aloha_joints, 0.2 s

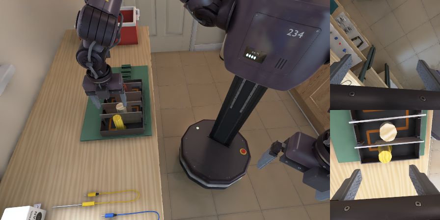R joints -31 128 20 104 -65 27 89, 460 -386 1009, 0 0 -100, -61 79 0, 80. L joints 139 32 -122 108 -75 38 159, 451 148 1107, 0 0 -100, 0 100 0, 110. Torso joints 728. Base. Camera 690 -22 1500, -50 -31 -80, -54 84 1
[2.430, 0.559, -2.124, 1.885, -1.316, 0.655, 2.779, 1.00, -0.543, 2.237, 0.354, 1.811, -1.139, 0.471, 1.559, 0.73, 0.728, 0.000, 0.000, 0.000]

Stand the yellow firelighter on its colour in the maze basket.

done
